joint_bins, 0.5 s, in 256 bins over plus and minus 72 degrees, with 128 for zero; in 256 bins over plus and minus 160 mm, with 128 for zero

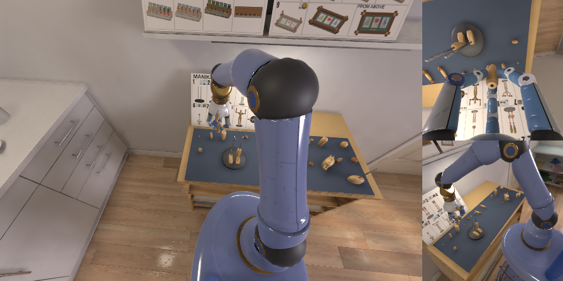R joints -25 25 -5 100 3 55 -33, 493 165 219, 1 0 -100, 62 78 1, 19, tips 0 -18 146, 15 8 147, -15 9 147. Torso joints 576. Base. Camera 12 157 789, 57 5 -82, 9 -100 0

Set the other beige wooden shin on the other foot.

130 105 120 141 127 138 147 7 128 128 128 128 128 128 128 128 128 128 128 128 128
